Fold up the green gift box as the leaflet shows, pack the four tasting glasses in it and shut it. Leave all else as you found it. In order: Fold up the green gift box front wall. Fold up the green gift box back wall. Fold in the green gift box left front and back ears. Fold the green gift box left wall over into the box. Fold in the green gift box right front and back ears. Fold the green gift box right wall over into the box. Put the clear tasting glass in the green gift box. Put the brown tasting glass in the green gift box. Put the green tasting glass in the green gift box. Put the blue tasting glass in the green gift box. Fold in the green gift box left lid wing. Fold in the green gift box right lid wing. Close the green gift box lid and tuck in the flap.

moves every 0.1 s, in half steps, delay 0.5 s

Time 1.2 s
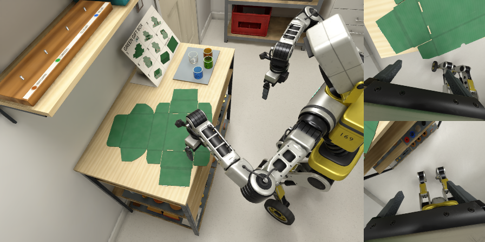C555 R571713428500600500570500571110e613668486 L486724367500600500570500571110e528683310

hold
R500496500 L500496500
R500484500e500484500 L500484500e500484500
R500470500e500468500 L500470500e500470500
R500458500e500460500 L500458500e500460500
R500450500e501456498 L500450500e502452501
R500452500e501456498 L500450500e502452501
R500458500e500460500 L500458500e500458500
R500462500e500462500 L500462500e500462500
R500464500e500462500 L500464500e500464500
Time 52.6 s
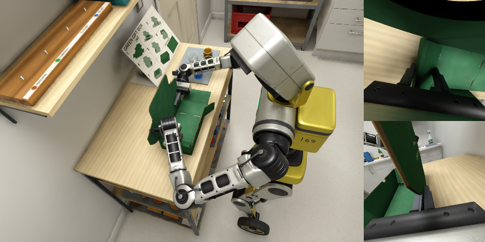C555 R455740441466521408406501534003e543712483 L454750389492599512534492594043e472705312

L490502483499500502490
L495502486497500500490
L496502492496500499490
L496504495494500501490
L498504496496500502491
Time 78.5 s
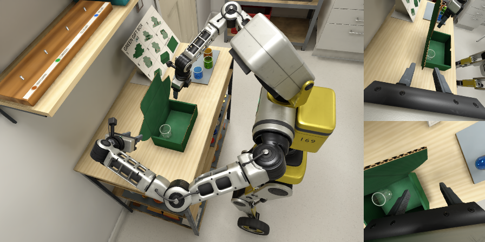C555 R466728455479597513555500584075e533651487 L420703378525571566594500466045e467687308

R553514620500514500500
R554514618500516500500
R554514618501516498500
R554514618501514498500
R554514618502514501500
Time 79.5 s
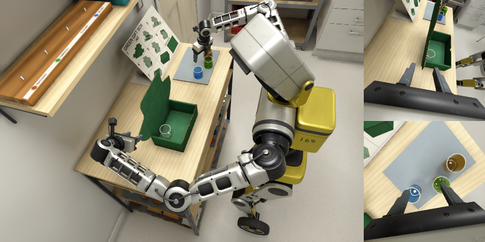C555 R497733521485597518576500565078e575665503 L420703377525571566594500466045e467687308

hold
hold
hold
hold
R497528500
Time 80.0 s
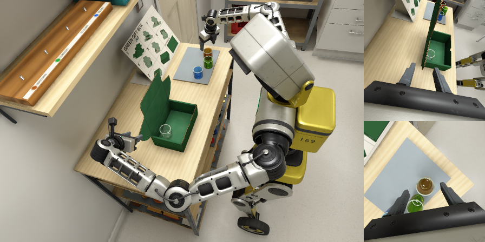C555 R507735545487597519582500557078e578667503 L420703378525571566594500466045e467687308

R497554500
R498558499
R500550500
R500538500
R500524500500500500471
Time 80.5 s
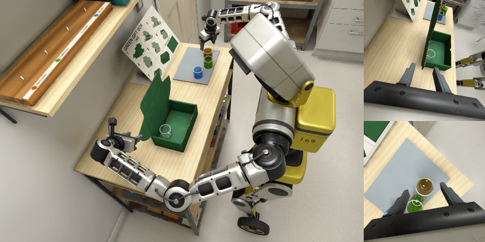C555 R507736545486597520582500557078e578667503 L420703377525571566594500466045e467687308

R500510500
hold
hold
R500494500
R500454500500500500493
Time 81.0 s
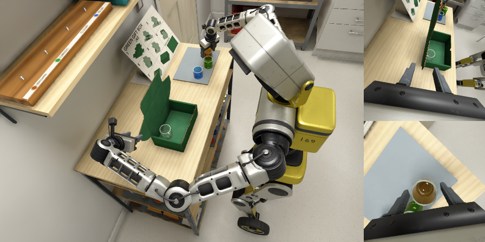C555 R507750544487597520582500557076e574670504 L420703378525571566594500466045e467687308

R497410498500500503504
R492388481499498502500
R482394461500496500500
R466428429501492498500e498480499
R453466400500488500500e486480499
R446488385500488500500
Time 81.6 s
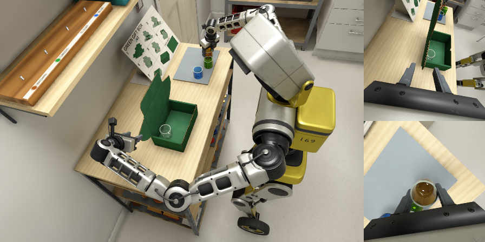C555 R507746545487597520582499557056e575670504 L420704378525571566594499466045e467687308

R446496382498488499500
R448498383498486499500
R448498383499486502500
R446498382499488502500e434480491
R445498384500488500500e428474486
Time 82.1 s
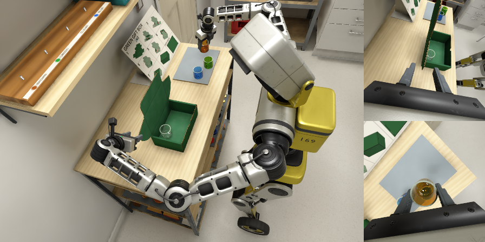C555 R500724529485597519579500562056e578665503 L420703378525571566594500466045e467687308

R446498385500486500500e418478479
R448498383498486499500e419482474
R446500385497486500500e415484466
R444502385499482502500e411490458
R440506387500478500500e412494451
